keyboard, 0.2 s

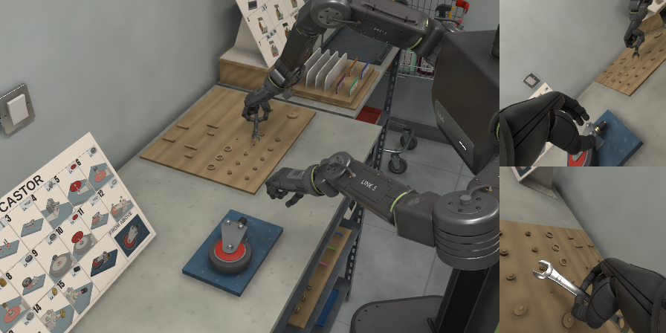R 17 864 1347, 0 100 0, -100 0 1, 2, tips 15 28 92, 16 47 91, 5 38 52, -9 36 47, -19 35 43. L 72 781 902, -25 96 16, 80 29 -53, 24, tips 13 -21 105, 20 -57 105, 5 -57 105, -8 -34 56, -17 -33 50. Base. Camera 938, 0 61 79, 100 0 0

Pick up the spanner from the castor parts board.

R> d7 s3 x2 L> x1
